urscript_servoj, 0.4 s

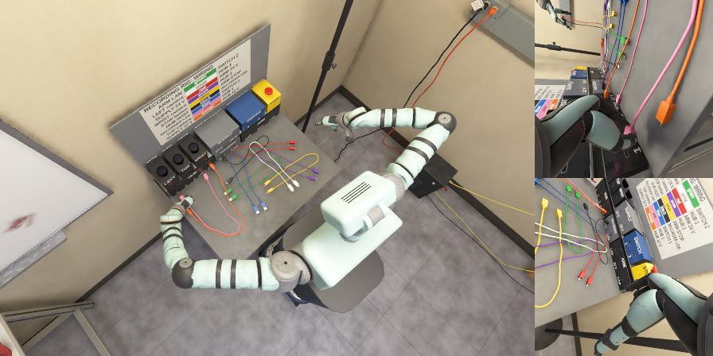R joints 113 105 -118 131 79 -42 31, 431 -330 200, 15 -21 -97, 82 57 0, 61, tips 13 -11 103, 13 89 104, 5 37 63. L joints 76 74 -106 78 -6 29 25, 571 371 47, 57 7 -82, -11 99 0, 6, tips 13 -26 105, 13 -51 106, 6 -38 52. Torso joints 265. Base. Camera 108 336 1304, 24 -25 -94, -61 -79 6
servoj([1.9705, 1.8291, -2.0580, 2.2834, 1.3791, -0.7392, 0.5441]) # right
rq_move(62) # right
set_thumb([0.013, -0.011, 0.103]) # right
set_index([0.013, 0.089, 0.104]) # right
set_middle([0.005, 0.037, 0.063]) # right
servoj([1.3333, 1.3002, -1.8554, 1.3561, -0.0988, 0.5138, 0.4370]) # left
rq_move(237) # left
set_thumb([0.013, -0.026, 0.105]) # left
set_index([0.013, -0.051, 0.106]) # left
set_middle([0.006, -0.038, 0.052]) # left
set_torso([0.265])
set_base([0.000, 0.000, 0.0000])

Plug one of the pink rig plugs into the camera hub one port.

rq_move(63) # right
set_thumb([0.013, -0.010, 0.103]) # right
servoj([1.3216, 1.2804, -1.8482, 1.3265, -0.0969, 0.5216, 0.4294]) # left
rq_move(255) # left
set_thumb([0.014, -0.035, 0.102]) # left
set_index([0.014, -0.043, 0.103]) # left
